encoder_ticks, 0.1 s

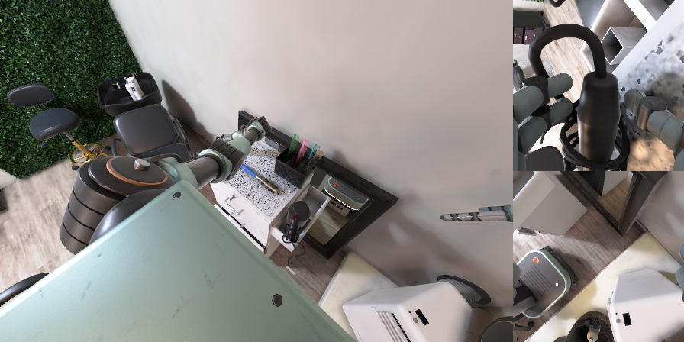R joints 50 13 68 33 -110 47, 654 -252 223, 13 37 -92, 75 -64 -15, 126, tips 0 -75 146, 12 74 147, -12 74 147. L joints 43 21 31 -32 -94 114, 478 598 40, -45 63 -64, 40 -50 -77, 42, tips 0 30 146, 12 -29 147, -12 -29 147. Torso joints 884. Camera 111 50 699, 44 40 -80, 67 -74 0
2615,2192,2824,2427,793,2580,126,0,-75,146,12,74,147,-12,74,147,2538,2282,2396,1684,981,3342,42,0,30,146,12,-29,147,-12,-29,147,884

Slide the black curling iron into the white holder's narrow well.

2616,2192,2823,2427,793,2579,126,0,-75,146,12,74,147,-12,74,147,2542,2283,2387,1683,987,3344,42,0,30,146,12,-29,146,-12,-29,147,884
